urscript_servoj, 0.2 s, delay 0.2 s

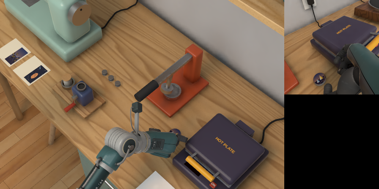R joints 19 41 -10 94 17 -59 89, 646 -369 85, 56 33 -76, 50 -87 -1, 31, tips 15 15 108, 16 78 108, 6 43 74, -10 40 65, -21 39 59. Torso joints 676. Camera 99 -852 1378, 38 41 -83, 72 -70 -2
servoj([0.3305, 0.7161, -0.1709, 1.6347, 0.2907, -1.0361, 1.5456])
rq_move(173)
set_thumb([0.015, 0.015, 0.108])
set_index([0.016, 0.078, 0.108])
set_middle([0.006, 0.043, 0.074])
set_ring([-0.010, 0.040, 0.065])
set_little([-0.021, 0.039, 0.059])
set_torso([0.676])

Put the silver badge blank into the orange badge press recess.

servoj([0.3394, 0.7038, -0.1825, 1.5908, 0.2720, -1.0130, 1.5463])
rq_move(172)
set_thumb([0.015, 0.014, 0.108])
set_index([0.015, 0.079, 0.108])
set_middle([0.007, 0.043, 0.074])
set_ring([-0.010, 0.040, 0.066])
set_little([-0.021, 0.039, 0.060])
